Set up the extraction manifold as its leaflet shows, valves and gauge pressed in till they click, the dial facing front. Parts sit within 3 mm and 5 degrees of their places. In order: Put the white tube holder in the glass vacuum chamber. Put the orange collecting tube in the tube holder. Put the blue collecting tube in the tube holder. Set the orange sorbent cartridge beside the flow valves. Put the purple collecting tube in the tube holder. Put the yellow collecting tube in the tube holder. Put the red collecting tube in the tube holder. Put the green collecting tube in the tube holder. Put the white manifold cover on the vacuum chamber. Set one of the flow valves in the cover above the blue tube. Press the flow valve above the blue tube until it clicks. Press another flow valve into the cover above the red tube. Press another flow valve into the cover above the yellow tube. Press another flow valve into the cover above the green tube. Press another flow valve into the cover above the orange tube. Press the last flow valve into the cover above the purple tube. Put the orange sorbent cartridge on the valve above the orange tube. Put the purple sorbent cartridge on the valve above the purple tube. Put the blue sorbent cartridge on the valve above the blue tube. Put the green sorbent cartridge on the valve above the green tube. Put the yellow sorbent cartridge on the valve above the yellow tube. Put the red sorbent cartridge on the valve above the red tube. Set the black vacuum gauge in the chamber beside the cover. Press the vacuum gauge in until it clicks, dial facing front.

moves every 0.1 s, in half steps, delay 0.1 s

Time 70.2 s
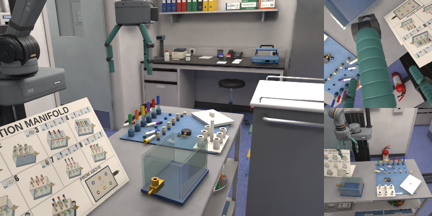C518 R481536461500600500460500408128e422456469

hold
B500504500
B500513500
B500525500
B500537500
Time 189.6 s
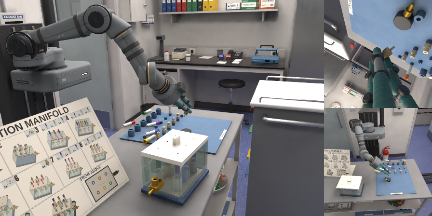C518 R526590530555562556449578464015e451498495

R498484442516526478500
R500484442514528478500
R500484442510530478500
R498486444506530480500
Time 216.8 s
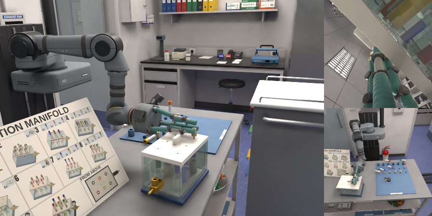C518 R522579452586500448499600498015e455521491

R500520500
hold
hold
hold
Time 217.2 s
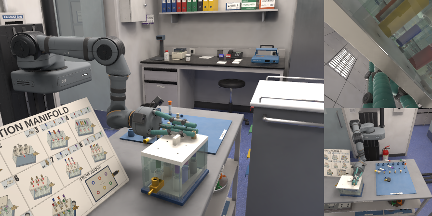C518 R522582452586499448500600498015e456523491

hold
hold
R500506500500500502510
hold
hold
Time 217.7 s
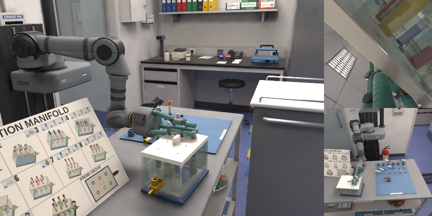C518 R522582452586499448500600498018e456523491

hold
hold
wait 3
R500498498
hold
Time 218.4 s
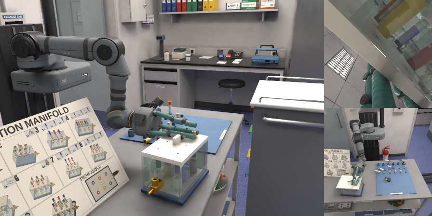C518 R522582452586500448499600498025e456523491

hold
hold
R482494510
R468484520
R464466522
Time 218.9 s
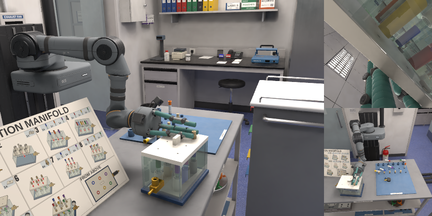C518 R521582452586500448499600498025e456523491

R472448516
R486430510
R496414502
R500406500
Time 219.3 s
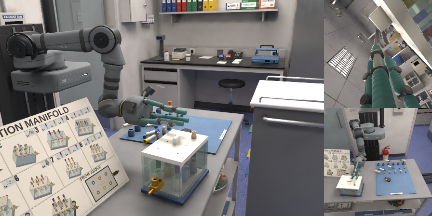C518 R514571456586500448498600498025e453512494

R500408498
R500422500
R502442500
R502468500
